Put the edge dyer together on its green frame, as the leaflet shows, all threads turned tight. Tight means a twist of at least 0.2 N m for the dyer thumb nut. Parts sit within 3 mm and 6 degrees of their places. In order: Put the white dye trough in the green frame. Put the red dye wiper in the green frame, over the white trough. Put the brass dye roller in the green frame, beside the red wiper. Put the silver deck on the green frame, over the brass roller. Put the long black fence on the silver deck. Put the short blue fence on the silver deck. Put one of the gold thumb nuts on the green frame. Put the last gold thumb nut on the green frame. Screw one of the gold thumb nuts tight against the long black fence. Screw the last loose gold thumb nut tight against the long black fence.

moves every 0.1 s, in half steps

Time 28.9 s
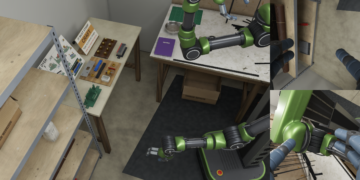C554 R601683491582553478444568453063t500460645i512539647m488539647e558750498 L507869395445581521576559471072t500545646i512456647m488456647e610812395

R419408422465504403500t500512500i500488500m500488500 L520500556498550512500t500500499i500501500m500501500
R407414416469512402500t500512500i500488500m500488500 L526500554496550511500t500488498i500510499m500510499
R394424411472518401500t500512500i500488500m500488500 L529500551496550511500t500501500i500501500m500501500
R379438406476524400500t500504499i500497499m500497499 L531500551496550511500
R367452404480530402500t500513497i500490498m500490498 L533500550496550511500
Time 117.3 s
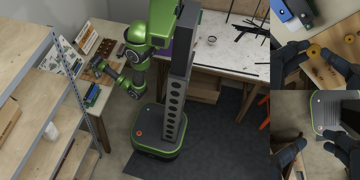C554 R489869564500600500595500468027t500478646i512521647m488522646e555816629 L404871552500600501439500579016t500517645i512484647m488484647e485830488

L463486432497464501500
L478496460
hold
L498500493
hold
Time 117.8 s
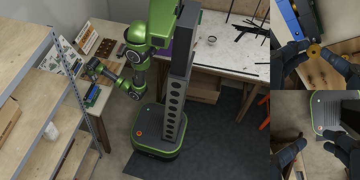C554 R489869564500600500595500468027t500478646i512521647m488522646e555816629 L399869543500600500427500568016t500517645i512484647m488484647e485830487

hold
hold
L499506496
L496512494
L494518492
L495520490
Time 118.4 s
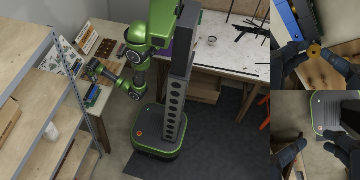C554 R489869564500600500595500468027t500478646i512521647m488522646e555816629 L398871543500600499427500568016t500517645i512484647m488484647e485830487

L496518492502508501500
L499512496502520501500
L501508498502532501500
L503506499500542500500
L503508499500548500500
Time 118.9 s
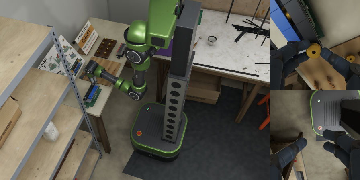C554 R489869564500600500595500468027t500478646i512521647m488522646e555816629 L397873542500600500440500580016t500517645i512484647m488484647e485830487

L503508499500548500500
L502504501502536501500
L503502499
hold
Lt500488495i500512495m500513495
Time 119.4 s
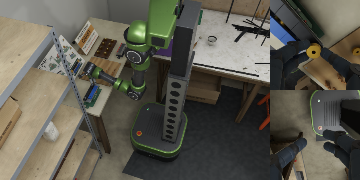C554 R489869563500600500595500468027t500478646i512521647m488522646e555816629 L398874542500600501456499590016t500517645i512484647m488484647e484830487

hold
hold
L502504501500506500500
L502508501500510500500
L502510501500510500500
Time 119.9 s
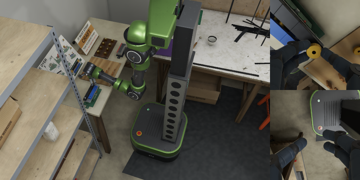C554 R489869563500600500595500468027t500478646i512521647m488522646e555816629 L398875542500600501459499591016t500517645i512484646m488484646e483830487

L503510499500512500500
L503506499500538500500
L503504499500570500500
L502500501500596500500
L503500499500608500500
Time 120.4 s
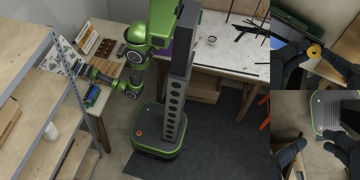C554 R489869563500600500595500468027t500478646i512521647m488522646e555816629 L398876542500600500496500600016t500517645i512484646m488484646e480829489

L503500499500612500500
L503500499500614500500
L504502499501614498500
L504500499501610498500
L504500499501580498500
